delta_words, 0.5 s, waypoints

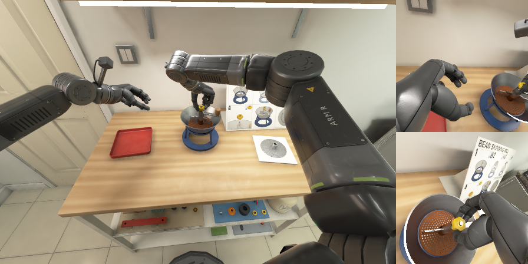R 18 356 545, 0 100 0, 77 -1 63, 22, tips 14 29 124, 23 66 125, 6 64 125, -9 40 63, -21 39 57. L -197 306 490, 68 71 18, 25 0 -97, 40, tips 15 -19 124, 24 -74 125, 7 -75 125, -10 -41 66, -21 -39 60. Base. Head -20 41. Camera 549, 1 68 73, 100 -1 0

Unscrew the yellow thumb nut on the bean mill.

R right 1 up 1 away 1 ccw 65 close 15t501516495i499491497m500493497r499500495l500501496 L right 2 away 1 tipaway 0 open 1t500500500i500500500m500500500r500500499l501500499 B500500500
